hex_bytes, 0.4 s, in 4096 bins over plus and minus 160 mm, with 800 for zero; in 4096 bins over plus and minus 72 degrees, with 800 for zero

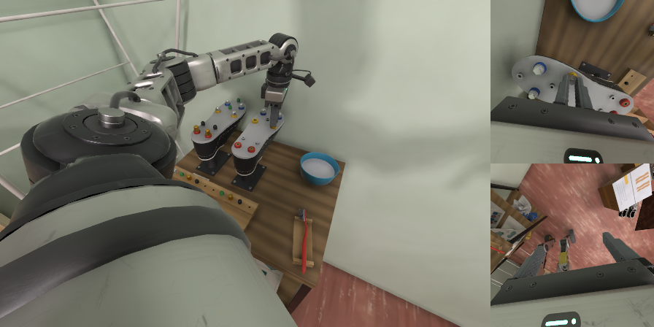R 431 267 -131, 0 100 0, 53 0 -85, 110. L 93 351 561, 0 100 0, -31 0 -95, 12. Base. Head 58 44. Camera 530, 0 70 72, 100 0 0

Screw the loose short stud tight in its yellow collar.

8008008008008008000008008008007FB801D03FF0800800800800800
